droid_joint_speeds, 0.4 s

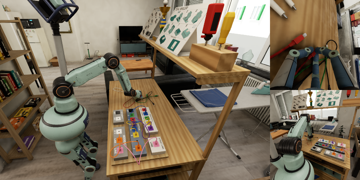R joints -19 59 98 144 39 -108, 598 318 839, 56 60 -57, 83 -38 41, 7, tips 0 -13 147, 7 4 145, -10 9 147. Torso joints 316. Base. Camera 351 -819 1580, 14 85 -50, 99 -16 0

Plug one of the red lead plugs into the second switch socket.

[0.00, 0.01, 0.00, 0.00, 0.00, 0.00, 0.85, 0.000, -0.030, 0.003, 0.027, 0.016, 0.006, -0.028, 0.015, 0.006, 0.000, 0.000, 0.000, 0.000]
